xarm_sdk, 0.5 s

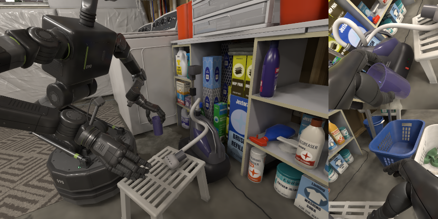R 530 -301 482, 38 61 -70, 81 -58 -6, 96, tips 15 -12 123, 21 104 125, 4 106 126, -12 107 122, -28 103 103. L 384 165 367, 14 7 -99, -99 -8 -14, 57, tips 16 -13 124, 21 -84 125, 5 -86 126, -12 -81 122, -27 -82 109. Camera 784 -664 802, -35 86 -36, 93 35 -9
right.set_servo_cartesian([529.8, -301.0, 481.8, -175.2, -45.4, 51.3])
right.set_gripper_position(850)
right.move_thumb(15.2, -11.9, 122.8)
right.move_index(20.9, 104.1, 124.8)
right.move_middle(4.2, 106.1, 125.7)
right.move_ring(-12.2, 107.3, 121.8)
right.move_little(-27.8, 103.0, 103.0)
left.set_servo_cartesian([383.7, 165.1, 367.3, -171.8, 3.1, -84.9])
left.set_gripper_position(501)
left.move_thumb(15.6, -13.4, 124.4)
left.move_index(21.3, -83.6, 125.5)
left.move_middle(4.8, -86.4, 125.8)
left.move_ring(-12.4, -81.0, 122.0)
left.move_little(-27.4, -81.9, 108.9)

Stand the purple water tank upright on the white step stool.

right.set_servo_cartesian([529.8, -382.0, 528.9, -179.6, -45.1, 55.0])
right.move_index(21.2, 105.7, 124.5)
right.move_middle(4.2, 106.3, 125.6)
right.move_ring(-12.2, 106.7, 121.9)
right.move_little(-27.9, 103.8, 102.4)
left.set_servo_cartesian([370.2, 40.2, 373.5, -172.2, 2.9, -93.7])
left.set_gripper_position(369)
left.move_thumb(16.6, -42.6, 118.2)
left.move_index(20.3, -65.8, 123.5)
left.move_middle(5.2, -78.7, 125.1)
left.move_ring(-12.1, -77.0, 121.2)
left.move_little(-27.3, -82.2, 108.9)
